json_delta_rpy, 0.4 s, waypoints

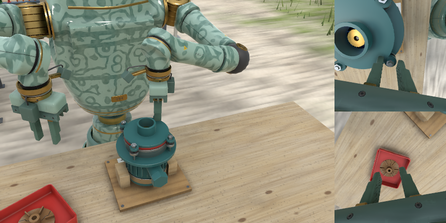R 458 -254 240, -1 0 -100, 61 79 -1, 36. L 408 49 199, 1 0 -100, -94 34 -1, 26. Base. Camera 1072 -221 720, -74 34 -58, 39 92 4

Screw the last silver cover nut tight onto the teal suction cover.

{"right": {"position": {"x": 0.0, "y": 0.0, "z": 0.2}, "rotation": {"roll": 0.0, "pitch": -0.1, "yaw": 0.0}}, "left": {"position": {"x": -0.2, "y": -1.1, "z": 20.7}, "rotation": {"roll": 0.0, "pitch": 0.0, "yaw": 1.3}}, "base": {"forward": 0.1, "left": 0.0, "turn_left": 0.0}}
